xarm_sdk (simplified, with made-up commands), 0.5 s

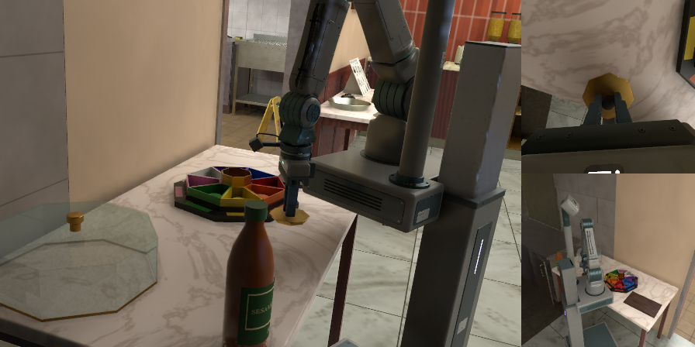R 95 344 112, 0 0 -100, 80 -61 0, 19. Base. Camera -608 1177 541, 66 -69 -31, -70 -71 8
arm.set_servo_cartesian([95.0, 344.5, 111.6, -179.9, 0.2, 52.7])
arm.set_gripper_position(149)
base.move(0.0, 0.0, 0.0)

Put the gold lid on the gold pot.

arm.set_servo_cartesian([206.3, 297.7, 133.9, -180.1, 0.4, 48.4])
arm.set_gripper_position(130)
